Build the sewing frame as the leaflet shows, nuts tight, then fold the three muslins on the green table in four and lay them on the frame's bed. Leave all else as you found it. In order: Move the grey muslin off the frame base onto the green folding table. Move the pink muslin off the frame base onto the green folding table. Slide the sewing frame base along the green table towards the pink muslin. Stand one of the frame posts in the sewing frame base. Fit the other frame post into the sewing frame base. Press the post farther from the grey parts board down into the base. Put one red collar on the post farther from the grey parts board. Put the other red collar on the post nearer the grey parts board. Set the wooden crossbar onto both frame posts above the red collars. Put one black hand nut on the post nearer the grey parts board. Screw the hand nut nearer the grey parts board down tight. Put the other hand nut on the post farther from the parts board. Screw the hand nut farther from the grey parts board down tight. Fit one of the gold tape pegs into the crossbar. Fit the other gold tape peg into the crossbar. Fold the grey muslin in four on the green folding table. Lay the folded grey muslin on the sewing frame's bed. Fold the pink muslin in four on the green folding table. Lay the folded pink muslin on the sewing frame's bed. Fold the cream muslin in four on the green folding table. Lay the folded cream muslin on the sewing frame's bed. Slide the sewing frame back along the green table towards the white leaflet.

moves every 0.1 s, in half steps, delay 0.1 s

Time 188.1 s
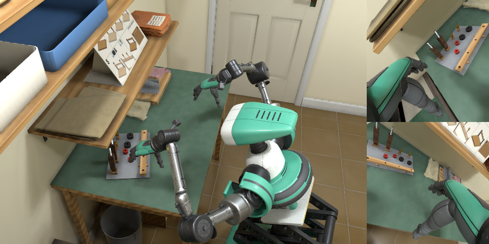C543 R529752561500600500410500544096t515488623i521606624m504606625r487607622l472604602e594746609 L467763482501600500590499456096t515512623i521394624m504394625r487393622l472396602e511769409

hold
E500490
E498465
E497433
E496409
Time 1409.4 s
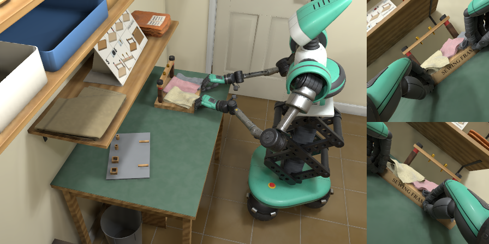C543 R533818669436577499423436499000t516548623i519555626m505540620r488545621l472549610e659801705 L523817631443576530567565465000t515459624i522449625m504454623r488453620l472447609e603785531

R456502517 L455510510
R456502517 L457510509e479494520
R456502517 L457510511
R456502517 L455510512
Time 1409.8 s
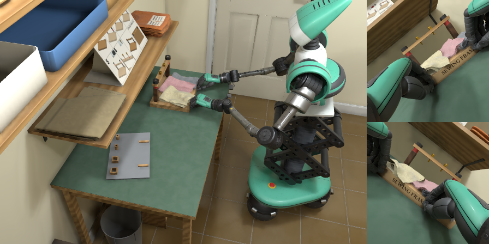C543 R526818672436577500423436499000t516548623i519555626m505540620r488546621l472549610e653800704 L516817633443576530567565465000t515459624i522449625m504454623r488453620l472447609e600785535

R458502517 L457510511
R460502517 L459510509
R458502515 L457510509
R456502517 L455510512i499503499
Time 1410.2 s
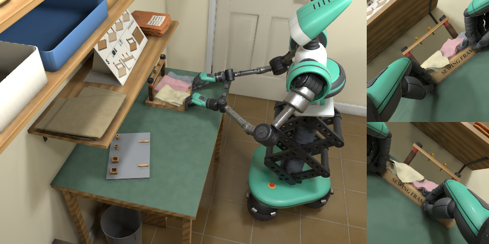C543 R519818674436577500423436499000t516548623i519555626m505540620r488546621l472549610e648798704 L510817635443576530567565465000t515459624i522449625m504454623r488454620l472447609e597785539

R458502517 L455510512
R458502517 L457510511
R460502515i501483493 L457510511
R458502515 L457510511
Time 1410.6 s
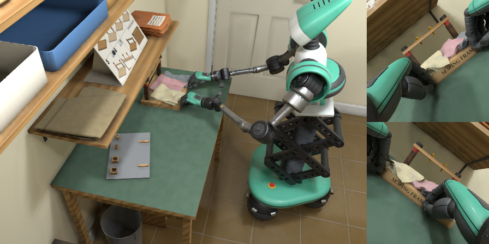C543 R513818676436577500423436499000t516548623i519555626m505540620r488546621l472549610e642796703 L503817637443576530567565465000t515459624i521449625m504454623r488453620l472447609e594785544

R458502515 L457510511
R458502513 L460508513
R460504513 L460510513e478488528
R458504513 L458510513
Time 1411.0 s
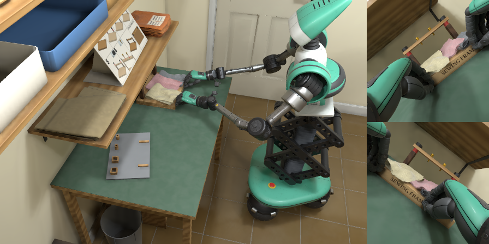C543 R506818679436577500423436500000t516548623i521554626m505540620r488545621l472549610e637794702 L497817640442576530567565465000t515459624i521449625m504454623r488454619l472447609e591784549

R458504513 L458510513
R458504515 L460510513
R458504515 L458510513
R458504515 L458510513
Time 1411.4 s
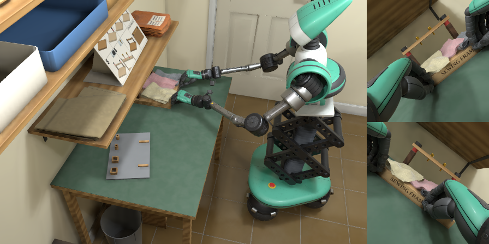C543 R500818681436577500423436500000t516548623i521554626m505540620r488545621l472549610e631791701 L490817642443576530567565465000t515459624i521449625m504455623r488454619l472447609e587782554

R458502515 L457510511
R460502513 L457510511
R458504515 L457510511m499494502
R458504515 L457510511t500497498
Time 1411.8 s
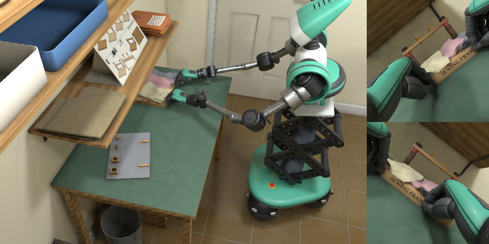C543 R493818683436577500423436500000t516548623i521554626m505540620r488545621l472549610e625787698 L484817644443576530567565465000t515460624i521450625m504455622r488454619l472447609e585781561

R460502515 L459508511
R462502514 L461508511
R466502514 L465508510
R469502511 L469506509498500500500
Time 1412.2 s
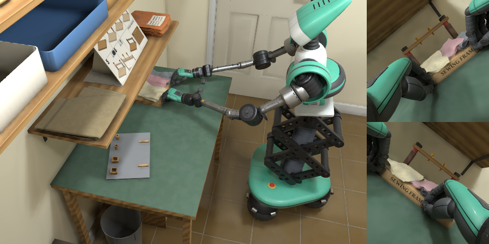C543 R487818686436577500423436500000t516548622i521554626m505540620r488545621l472549610e618782695 L477817646443576530568565465000t515460623i521450625m504454622r488454619l472447609e583779568

R473502511 L471506507
R477504508 L477506506500500498500m500496503
R481504507 L483506505
L486506502
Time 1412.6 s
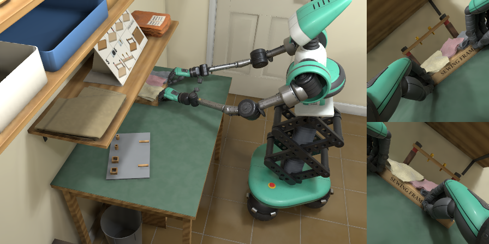C543 R483818687436577500423436500000t516549622i521554626m505540620r488544621l472549610e613777691 L473818648443576530567565464000t515460623i521450625m504454622r488453620l472447609e582777575

hold
hold
R496502501
Lm500498501
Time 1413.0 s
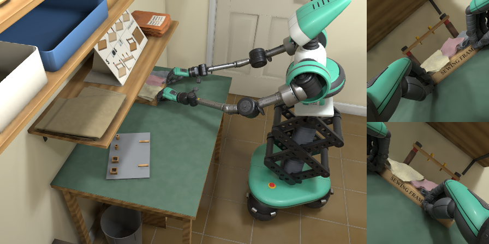C543 R481818688436577500423436500000t516550622i521555626m505540620r488546621l472549610e612776690 L472818648443576530568564464000t515460623i521450625m504452624r488451621l472447609e582776577

hold
Lm500500501
hold
hold
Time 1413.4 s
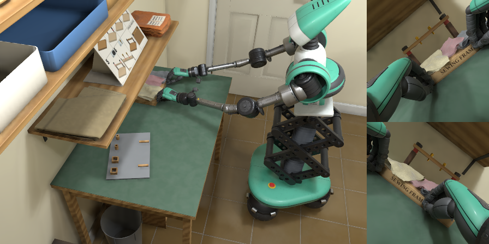C543 R481818688436577500423436500000t516550622i521556626m505540620r488546621l472549610e611775690 L471818648443577530568564464000t514459623i521450625m504450625r488450621l472447609e582776577

hold
Lm500500499
hold
hold
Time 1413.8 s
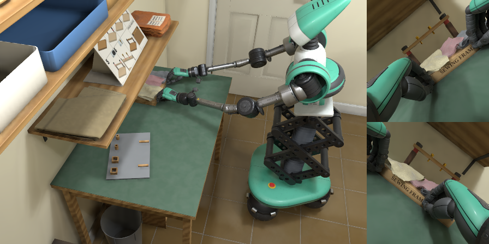C543 R481818688436577500423436500000t516550622i521556626m505540620r488547622l472549610e611775690 L471818648443577530568564464000t514459623i521450625m504450625r488449622l472447609e582776577

hold
hold
hold
Lt501497499
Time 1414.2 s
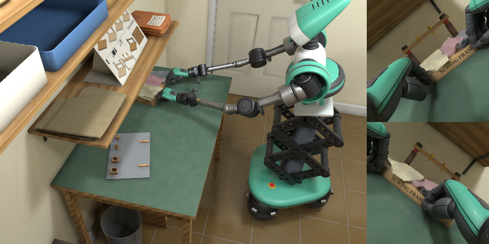C543 R481819688436577500423436500000t516550622i521556626m505540620r488547622l472549610e611775690 L471819648443577530568564464000t514459623i521450625m504450625r488449622l472447609e582776578

hold
hold
hold
hold
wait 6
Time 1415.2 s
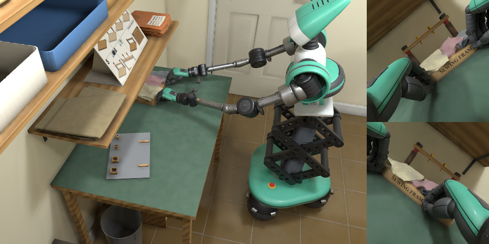C543 R481819688436577500423436500000t516550622i521556626m505540620r488547622l472549610e611775690 L471819648443577530568564464000t514459623i521450625m504450625r488449622l472447609e582776578

hold
Lt501496499
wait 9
R508496501 L508496497
R518494499 L517494495
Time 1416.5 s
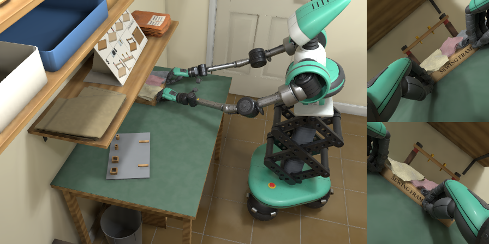C543 R481818688436577500423436500000t516550622i521556626m505540620r488547622l472549610e611775690 L471818648443577530568564464000t514459623i521450625m504450625r488449622l472447609e582776578

R530492495 L529492491t501497499i500502499
R537488494 L538490487e503508435
R548484496500498500500 L545486480e504504424
R554480497t502518490i499484493m499503501r500502500l500501500 L549480478500502500500
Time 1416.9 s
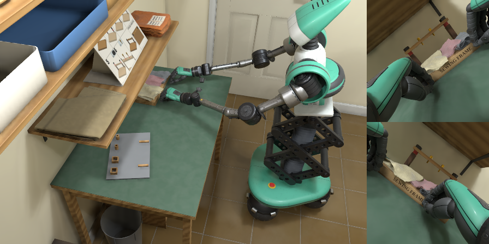C543 R487816687436577500423436500000t516550622i521556626m505540620r488547622l472549610e618781696 L477817646443577529568564464000t514459623i521449625m504450625r488449622l472447609e582777568

R557472501500496498500t501511494i499488496m499505503r500504500l500504500e549508565 L550472473500504498500
R555468503t500503498i500493498m499507504e545498565 L547468468500504498500
R556464509500496498500t499495501i499497499m499508505 L545464464500504498500
R552468510500496498500t499495501i500497499 L539466467500504498500
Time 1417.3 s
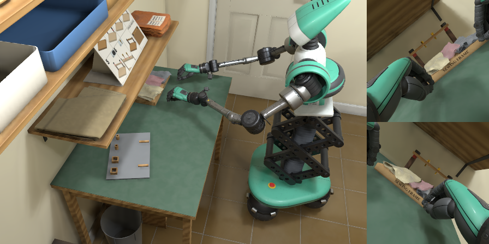C543 R499811687436577499423436498000t516550622i522556627m505542621r488550621l472553610e628784709 L487811640444577530568564463000t514459623i522449625m504450625r488449622l472447609e583776552

R532478509t498496500 L525476478
R513492504500498500500 L509490490500502500500
R500498500
hold
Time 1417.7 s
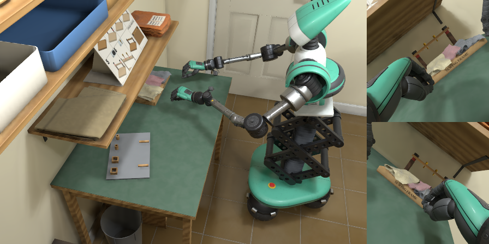C543 R505807688437577498423437497000t516547621i522556626m504544622r488551622l472553610e634783716 L492807636445577531567563462000t514459623i522449625m504450625r488449622l472447609e585774543

hold
hold
hold
R500498500t499497501
hold
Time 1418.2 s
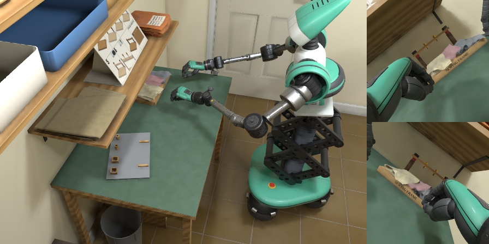C543 R504807688437577498423437497000t516547621i522556626m504544623r488551622l472553610e634783717 L491807636445577531567563462000t514459623i522449625m504450625r488449622l472447609e585774543

hold
R523486506500498500500t498492502i500503501m499510504r499505502l499504501 L516486485500502500500t501502501i500498501m500496502r499495502l499496501
R545474513t498472505i501521503m498529507r498522505l496521502 L533474468500504498500t500523504i501477504m499477505r498478505l496481503
R558468517500496498500t498448502i502537501m496551504r499544503l498542497 L544468458t501546502i503456502m500456503r498455502l497460498
R557472515t500450499i499541497m500547500r499545499l501543492 L544472458500504498500t501547499i499455499m500456500r501455499l500460495
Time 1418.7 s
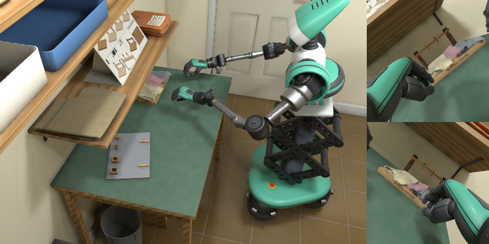C543 R510804690437577497423437496019t514531625i523567629m503563629r486564625l469565612e638782720 L495804632446578532567563461018t515470626i522437628m503437628r486436625l469436612e586772538

R556476517t500464496i498532495r502531497 L542476459498504498500t501534496i498468496l502473493
R556478517500498498500t500484497m503515497r502514497l503514494 L540478459498504498500i498484495m501482496r502484497l502487495e521466446
R556476517500496498500m501507498r501508497 L540478459r501492498l502492496e524466447
R558476517 L539476457500504498500t500501500i500496499l502494497
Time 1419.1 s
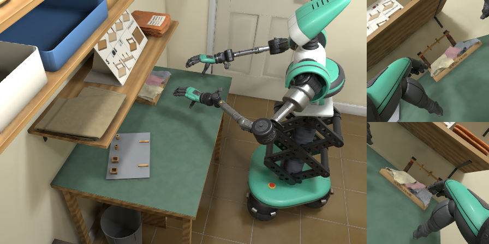C543 R522798693438578496422438495096t514487623i522606624m503604627r488603623l472603603e648779729 L504799623447578533566562458096t516512623i521397625m504397626r487396623l470400605e590767526

R558480519500498498500 L541480455
R556480521502498498500t501501500r500501500 L539478453500504498500
R556480521501498496500i499499500 L539480453500504498500
R558480521500498498500 L539480453498504498500
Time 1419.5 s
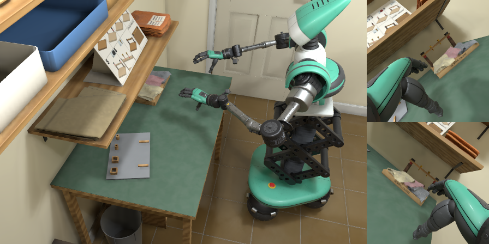C543 R534794697439579495421438493096t515487623i522606624m503606626r487607621l472604602e658773736 L512794614448579534566562457096t515512623i521394624m504393625r488393622l472396603e597760516

R559482523500496498500 L541482453497504496500
R559482525500496498500e554440532 L538482451
R557482527 L538482449500504498500
R559486527499498496500 L538486447500504498500
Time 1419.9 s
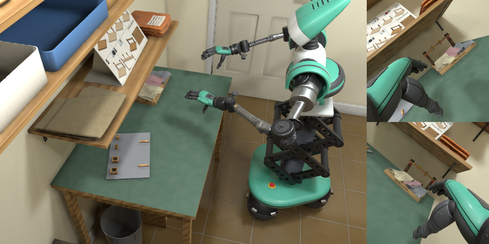C543 R546790702440579494421439492096t515488623i521605624m503607626r487607622l472604602e669763742 L520790604450580534566560455096t515512623i521394624m504393625r488393622l472396603e605751507

R557486527 L536486447500504498500
R558488529 L534490450500504498500
R551492526500498498500 L531490454
R542494521 L526494459498502498500
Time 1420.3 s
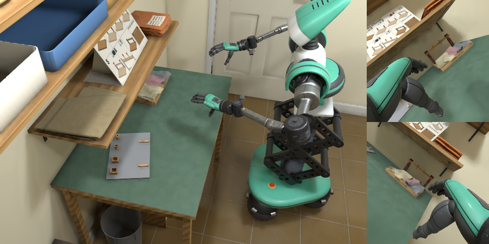C543 R558787708441580493420440491096t515488623i521605624m503607626r487607622l472604602e680748746 L527788593452580535565560453096t515512623i521394624m504393625r488393622l472396603e614740500

R531496515500498498500 L519496468
R522496509500498498500 L514498477500502498500
R513498506
L503500495
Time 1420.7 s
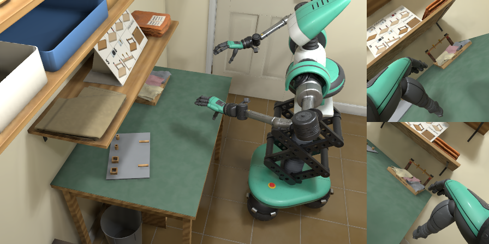C543 R564786710441581492420441490096t515488623i521605624m503607626r487607622l472604602e683731747 L531787587453581535565559452096t515512623i521394624m504393625r488393622l472396603e620731498

R500500502
hold
hold
hold
hold
